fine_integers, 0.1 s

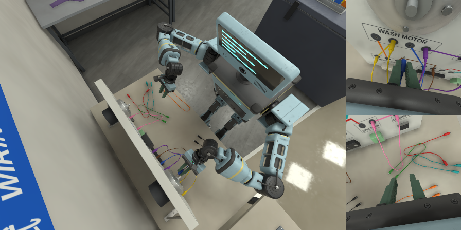R 412 -285 251, 43 -4 -90, -9 -100 1, 30. L 603 158 281, 74 0 -67, 0 -100 0, 12. Base. Camera 650 163 1133, -22 -31 -93, -80 59 -1
41154,-28479,25128,30386,-1282,6814,2959,60277,15824,28112,-28681,-55,-12804,1161,0,0,0

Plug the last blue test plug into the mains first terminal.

40746,-30125,25230,30362,-1294,6764,2959,61223,14929,28111,-28689,-42,-12827,0,17,5,3
